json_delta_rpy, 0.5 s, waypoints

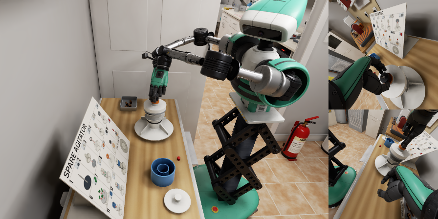R 450 -191 138, -21 4 -98, 17 99 0, 8, tips 15 30 124, 15 63 125, 6 43 74, -10 40 66, -22 39 60. L 511 21 215, 1 -1 -100, -33 -94 0, 34, tips 15 -22 124, 23 -71 125, 7 -71 125, -10 -41 66, -21 -39 59. Base. Camera 571 923 751, -10 -83 -56, -99 8 6

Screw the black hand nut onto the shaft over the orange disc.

{"right": {"position": {"x": 0.1, "y": 0.3, "z": 0.1}, "thumb": {"thumb_x": 0.0, "thumb_y": -0.1, "thumb_z": 0.0}, "index": {"index_x": -0.8, "index_y": 0.4, "index_z": -0.2}, "middle": {"middle_x": -0.1, "middle_y": 0.0, "middle_z": 0.0}, "ring": {"ring_x": 0.0, "ring_y": 0.0, "ring_z": -0.2}, "little": {"little_x": 0.1, "little_y": 0.0, "little_z": 0.1}}, "left": {"position": {"x": -2.6, "y": 0.5, "z": -0.6}, "rotation": {"roll": 0.3, "pitch": 0.7, "yaw": 44.9}, "grip": 0.35, "thumb": {"thumb_x": 0.2, "thumb_y": -0.7, "thumb_z": 0.1}, "index": {"index_x": 0.3, "index_y": 0.6, "index_z": -0.1}, "middle": {"middle_x": 0.0, "middle_y": -0.1, "middle_z": 0.0}, "ring": {"ring_x": 0.0, "ring_y": 1.0, "ring_z": -0.1}, "little": {"little_x": 0.2, "little_y": 0.7, "little_z": -0.6}}}
